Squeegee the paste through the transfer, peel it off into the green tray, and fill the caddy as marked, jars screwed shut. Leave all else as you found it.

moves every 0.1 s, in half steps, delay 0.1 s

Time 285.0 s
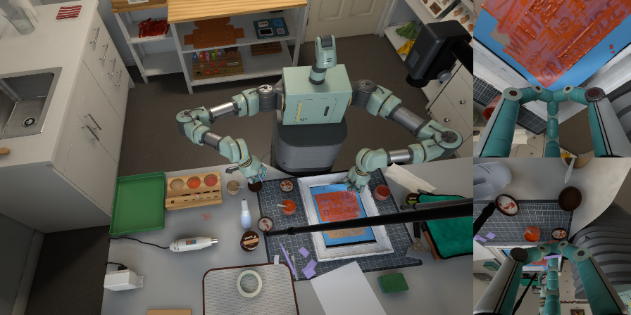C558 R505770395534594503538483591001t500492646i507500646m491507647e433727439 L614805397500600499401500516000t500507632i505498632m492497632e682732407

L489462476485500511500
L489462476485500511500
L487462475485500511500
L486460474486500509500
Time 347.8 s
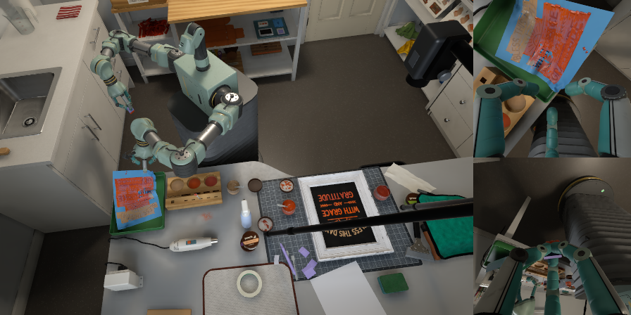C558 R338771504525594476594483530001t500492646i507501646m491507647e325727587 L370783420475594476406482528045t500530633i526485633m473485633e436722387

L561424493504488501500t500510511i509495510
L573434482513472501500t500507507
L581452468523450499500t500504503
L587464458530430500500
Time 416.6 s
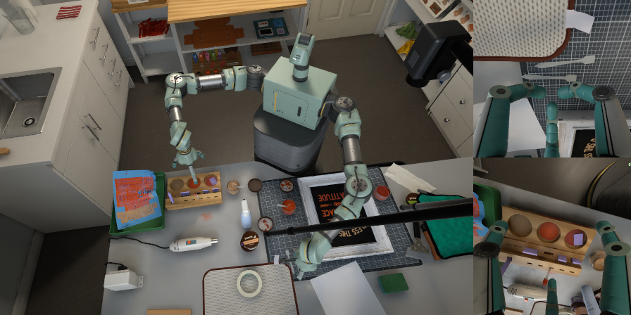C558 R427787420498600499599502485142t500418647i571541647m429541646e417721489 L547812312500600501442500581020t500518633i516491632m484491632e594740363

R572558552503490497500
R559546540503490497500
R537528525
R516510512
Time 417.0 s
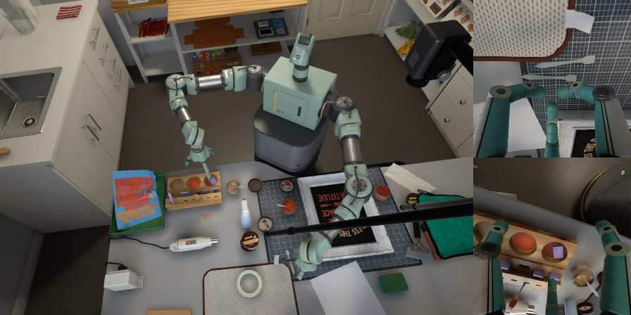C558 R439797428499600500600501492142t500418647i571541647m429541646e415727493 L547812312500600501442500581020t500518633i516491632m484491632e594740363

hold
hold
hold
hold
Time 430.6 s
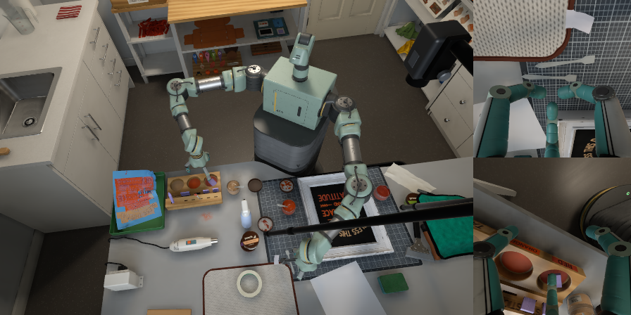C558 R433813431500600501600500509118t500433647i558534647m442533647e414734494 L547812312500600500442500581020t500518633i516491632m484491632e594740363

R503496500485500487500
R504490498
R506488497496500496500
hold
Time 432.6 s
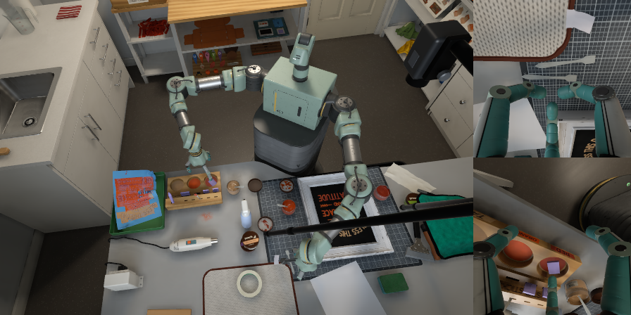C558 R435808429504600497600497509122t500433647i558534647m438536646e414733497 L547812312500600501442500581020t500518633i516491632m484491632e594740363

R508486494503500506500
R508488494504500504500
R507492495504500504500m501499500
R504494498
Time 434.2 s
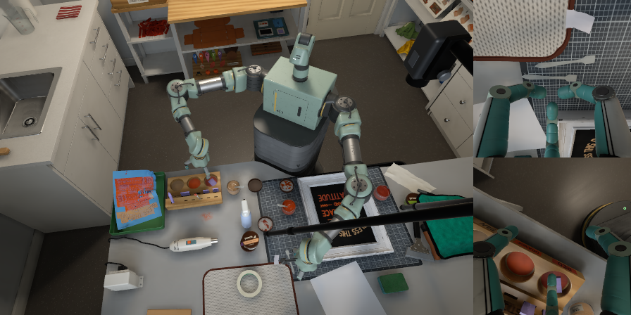C558 R432810432485598514599513510119t500433647i558534647m442534647e416729487 L547812312500600501442500581020t500518633i516491632m484491632e594740363

hold
R503498497
R506498497
R505498494
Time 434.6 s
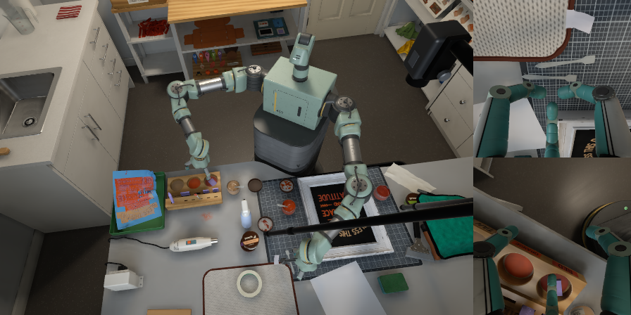C558 R432811432485598514599513510119t500433647i558534647m442534647e416730486 L547812312500600501442500581020t500518633i516491632m484491632e594740363

R505498494
R505496494
R506498497499500499500
R501502501492500490500
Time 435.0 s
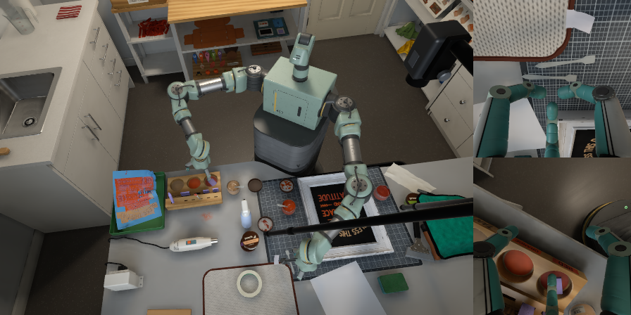C558 R433811431485598514599513510118t500433647i558534647m442533647e417730485 L547812312500600501442500581020t500518633i516491632m484491632e594740363

R499506504482500481500
R497506506475500474500
R499502504472500472500
R501498501473500473500
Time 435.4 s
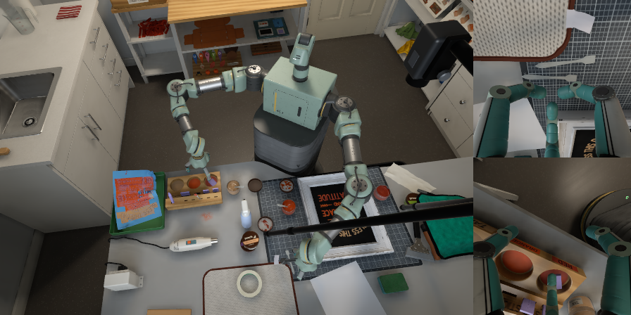C558 R433812431497600504599503510118t500433647i558534647m442533647e415733492 L547812312500600501442500581020t500518633i516491632m484491632e594740363

R504494498476500476500
R510494492478500480500
R512492490481500483500
R515490487
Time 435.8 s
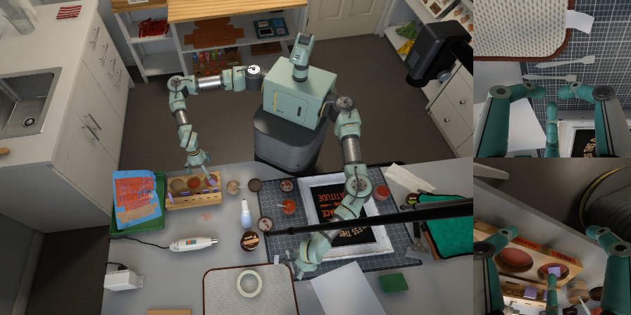C558 R434812429511599489599490510118t500433647i558534647m442533647e413737503 L547812312500600500442500581020t500518633i516491632m484491632e594740363

R516484485
R518484484
R518484484
R516484482
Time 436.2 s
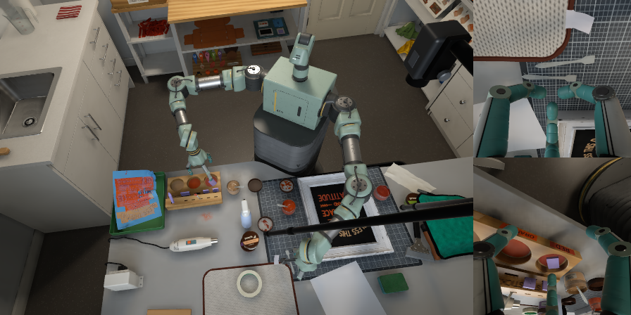C558 R437810427515598486599487510119t500432647i558534647m442533647e413738503 L547812312500600500442500581020t500518633i516491632m484491632e594740363

R517484481500498503500e503486467
R516486482502498504500t500502500
R513488485503498506500
hold
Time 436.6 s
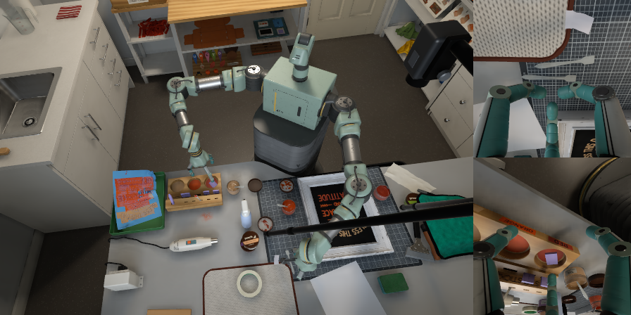C558 R439808424513598487599488510118t500433647i558534647m442533647e413736499 L547812312500600501442500581020t500518633i516491632m484491632e594740363

hold
hold
hold
hold
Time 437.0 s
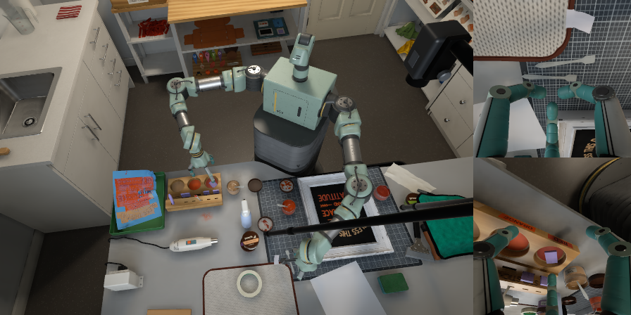C558 R440808423512599488599489510118t500433647i558534647m442533647e414735497 L547812312500600500442500581020t500518633i516491632m484491632e595740363

R501496514513514509500
R501494528525530520500
R500490538532542527500
R499490540533544530500
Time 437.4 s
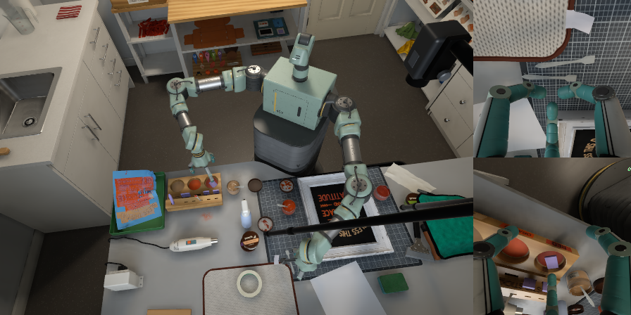C558 R439808426504600496600496498118t500433647i558534647m442533647e414734495 L547812312500600500442500581020t500518633i516491632m484491632e594740363

R500496535528540528500
R500504530524534527500
R501514520515522519500
R502520513
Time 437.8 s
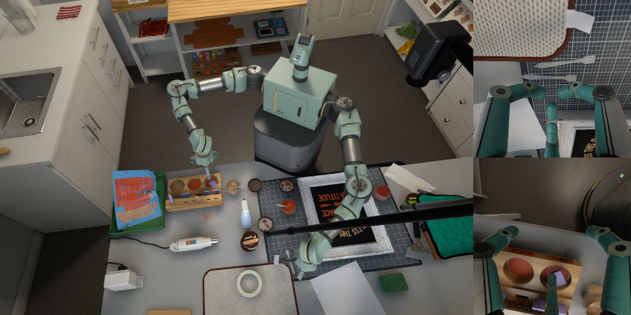C558 R439808433488598514596515475118t500433647i558534647m442533647e416730487 L547812312500600501442500581020t500518633i516491632m484491632e594740363

R503520506
R506514500
R505506494
R507502493
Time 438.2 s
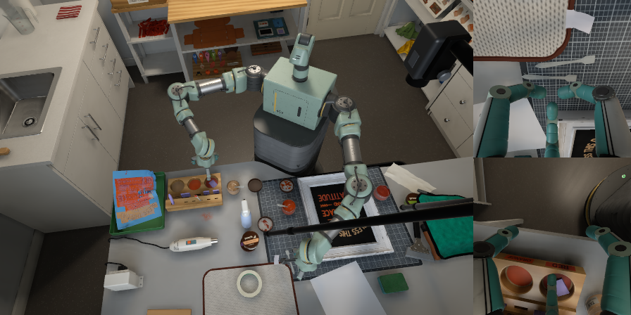C558 R439811434486598516595518473118t500433647i558534647m442533647e417731484 L547812312500600501442500581020t500518633i516491632m484491632e594740363

R507498495
R504498498
hold
hold
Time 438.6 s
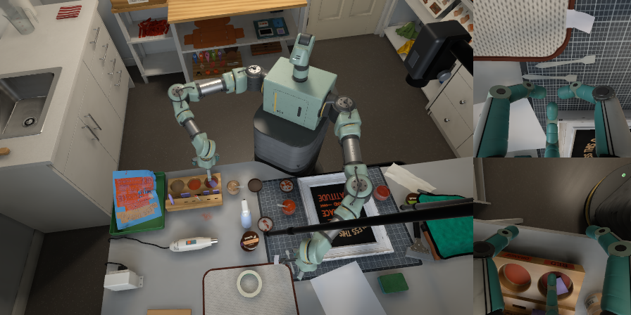C558 R440811432486598516595518473118t500433647i558534647m442533647e417732483 L547812312500600501442500581020t500518633i516491632m484491632e594740363

R503498500
R504498498
R504498498
hold
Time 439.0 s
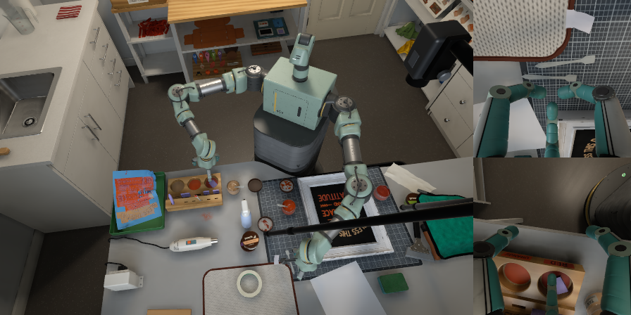C558 R440811432486598516595517473118t500433647i558534647m442533647e417732483 L547812312500600501442500581020t500518633i516491632m484491632e594740363

hold
hold
Rm500501500
R501496501494500495500
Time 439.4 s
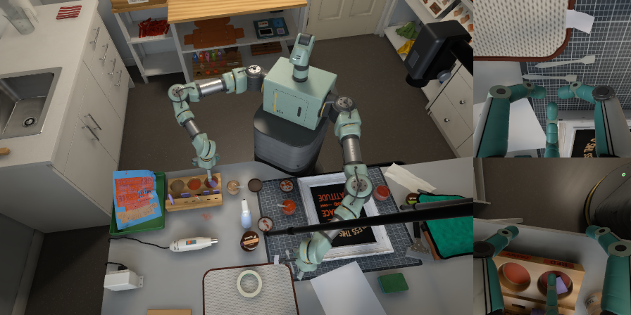C558 R440811432487598516595517473118t500433647i558534647m442533647e417732482 L547812312500600501442500581020t500518633i516491632m484491632e594740363

R500494503488500489500t500499500m499502500
R500492503484500485500
R499492504479500484500
R501492501478500483500m500500499
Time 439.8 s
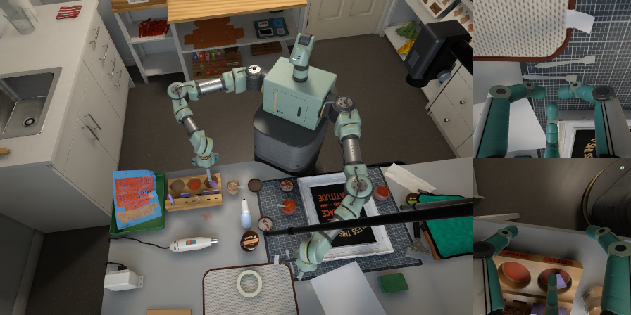C558 R440811432493599509596509472119t500433647i558534647m442534647e416733487 L547812312500600501442500581020t500518633i516491632m484491632e594740363

R503492500478500483500m500499500
R507494493479500481500
R509494490481500483500
R512492487485500487500
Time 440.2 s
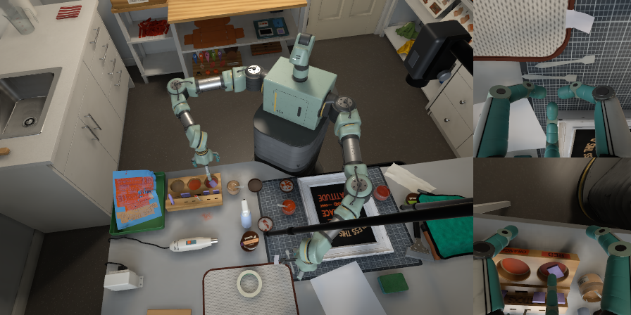C558 R441810431504600496596495472119t500433647i558534647m441534647e414736497 L547812312500600500442500581020t500518633i516491632m484491632e594740363

R515488487490500493500
R516484485499500499500
R518480484504500504500
R516478482509500508500
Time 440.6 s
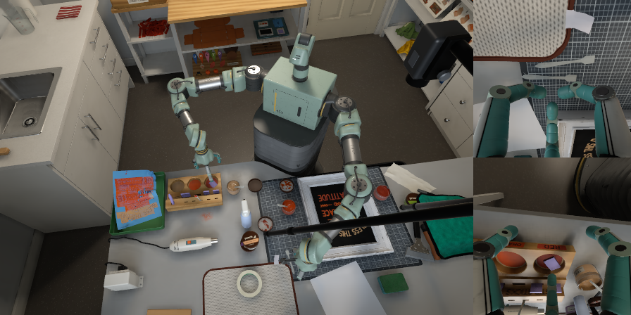C558 R444808428508599491595490472119t500433647i558534647m441534647e413737499 L547812312500600500442500581020t500518633i516491632m484491632e594740363

R516482485510500509500
R515484487512500511500
R514486488512500511500
hold
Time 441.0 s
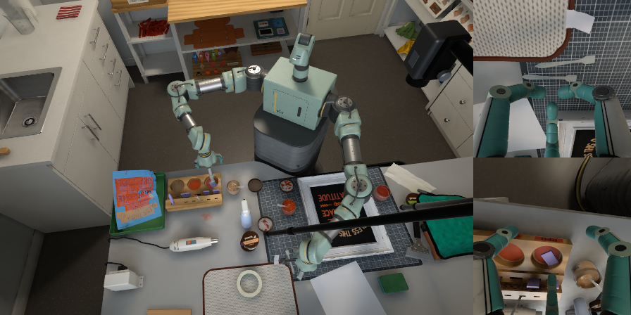C558 R446806425502600497596497472119t500433647i558534647m441534647e415734491 L547812312500600501442500581020t500518633i516491632m484491632e594740363

hold
R501498501
hold
hold
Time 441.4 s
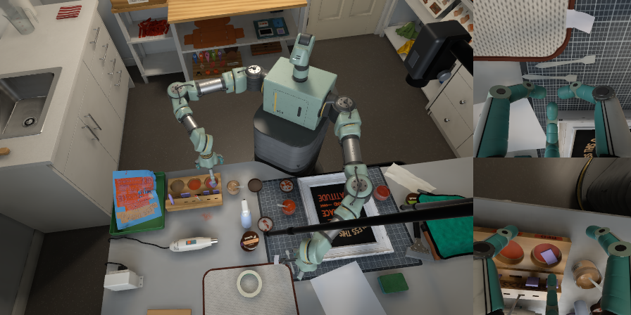C558 R447805424500600500596500472119t500433647i558534647m441534647e416733487 L547812312500600501442500581020t500518633i516491632m484491632e594740363

Rt500501500m501500500
Rt500515505i495498503m505497503
Rt500542508i481491508m519489508
Rt500565501i466484509m533480509
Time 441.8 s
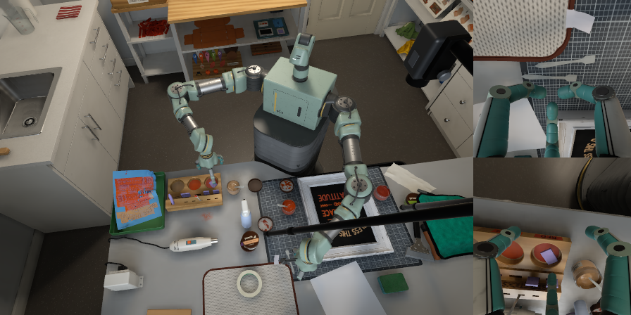C558 R447805424500600500596500472109t500442650i556533648m444532648e416733487 L547812312500600501442500581020t500518633i516491632m484491632e595740363

Rt500576484i460481505m539477505
Rt500558477i471486502m524485502
Rt500533482m510494500
Rt500512492m507496499
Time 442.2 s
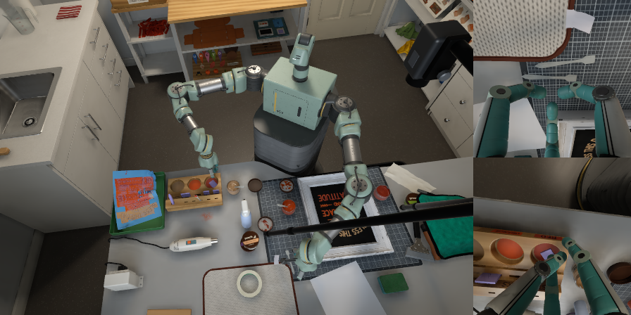C558 R447805424500600500596500472032t500525637i518515656m479511657e416733487 L547812312500600501442500581020t500518633i516491632m484491632e594740363

Rt500505496i496498499
Rt500504497
hold
hold
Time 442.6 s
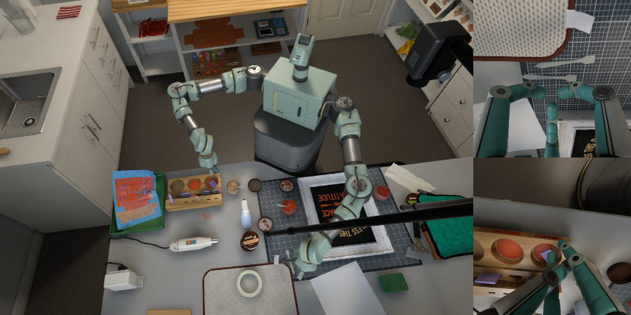C558 R447805424500600500596500472030t500533631i513512655m484508656e416733487 L547812312500600501442500581020t500518633i516491632m484491632e594740363

hold
hold
hold
hold
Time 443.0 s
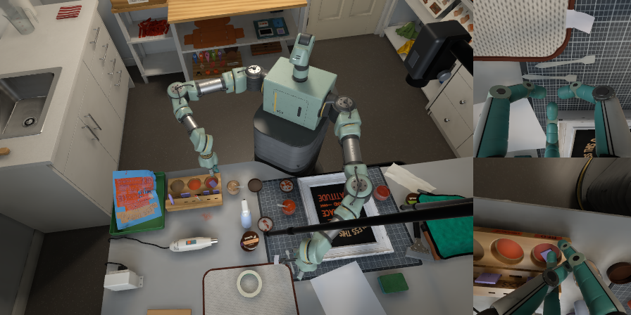C558 R447805424500600500596500472030t500534630i513512655m485508656e416733487 L547812312500600501442500581020t500518633i516491632m484491632e594740363

hold
hold
hold
hold
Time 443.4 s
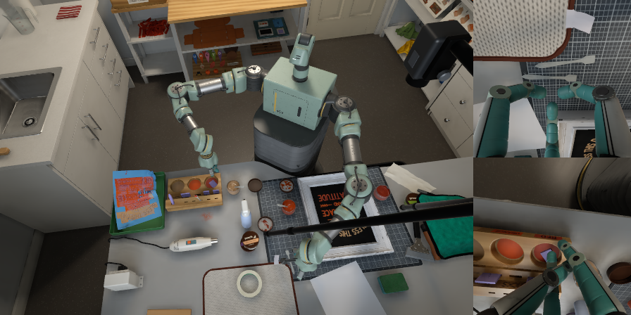C558 R447805424500600500596500472030t500534630i513512655m485508656e416733487 L547812312500600501442500581020t500518633i516491632m484491632e594740363

hold
Rt500495504i503502500m497502500
Rt500470519i518509502m483510502
Rt500439526i538519499m463522499
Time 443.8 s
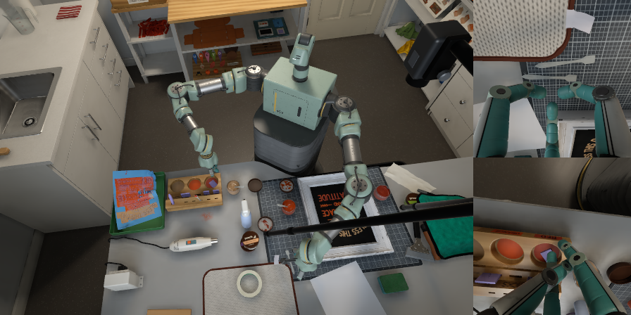C558 R447805424500600500596500472030t500530633i514513655m483509656e416733487 L547812312500600501442500581020t500518633i516491632m484491632e594740363

Rt500413517i549524493m453528493
Rt500416498i542520489m460524489
Rt500446491
Rt500474492i512506495
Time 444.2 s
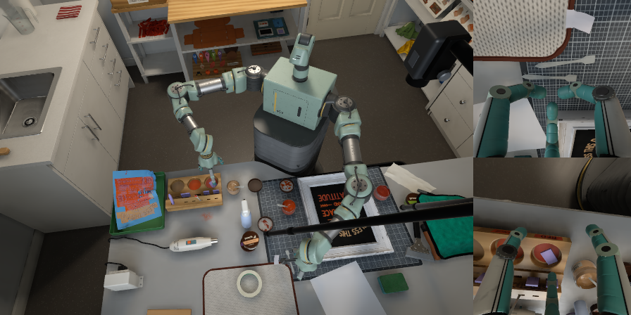C558 R447805424500600500596500472127t500433652i564537650m436537650e416733487 L547812312500600501442500581020t500518633i516491632m484491632e594740363

Rt500491496
hold
R500498503t500508499i493496500m507496500
R497502506t500514500i489494500m511494500
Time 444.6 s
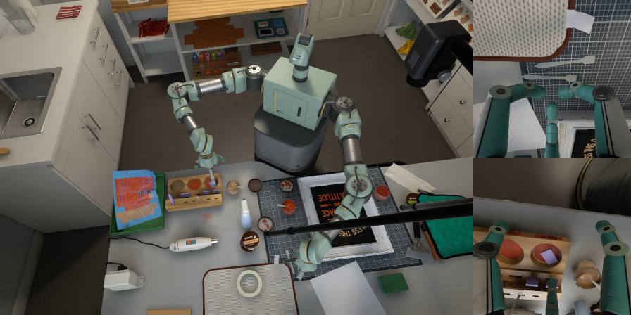C558 R447805424500600500596500472142t500419647i571541647m429541647e416733487 L547812312500600501442500581020t500518633i516491632m484491632e594740363

R496506507t500512500m510494500
R495508509t500504501i498499501m503498501
R496508507t500511502i483490502m518490502
R496506510t500498499i497499499m502499499
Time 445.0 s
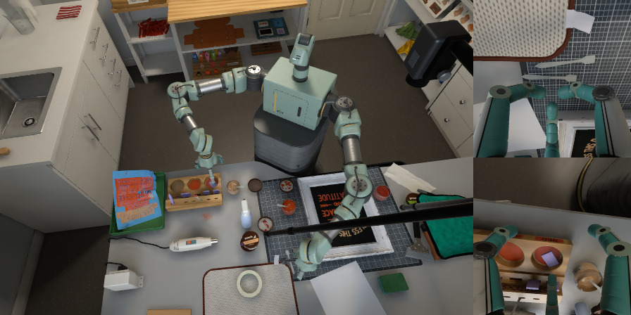C558 R446806425500600500596500472123t500432647i561535648m440535648e416733488 L547812312500600501442500581020t500518633i516491632m484491632e594740363

R498506509t500498498i501501498
R495506509t500503500i496498500m504497500
R495508509t500501500i503501499m497502499
R495508509t500499500
